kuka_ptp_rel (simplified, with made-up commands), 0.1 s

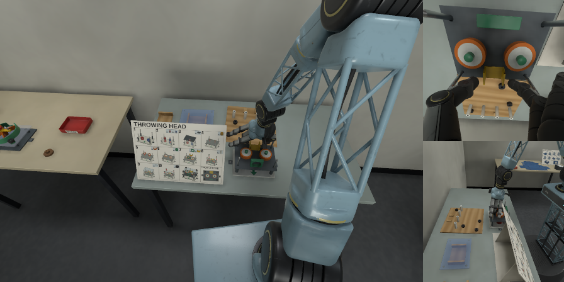R joints 18 29 9 131 -26 10 -65, 588 -98 941, 20 -4 -98, 19 98 0, 62, tips 0 -44 176, 30 124 157, 0 42 178, -30 124 157. Torso joints 569. Base. Camera 15 194 1714, 61 -8 -79, -12 -99 0

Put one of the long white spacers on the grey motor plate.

PTP_REL {A1 0.22, A2 -0.17, A3 0.17, A4 0.11, A5 0.04, A6 0.08, A7 -0.11}
GRIP(63.2)
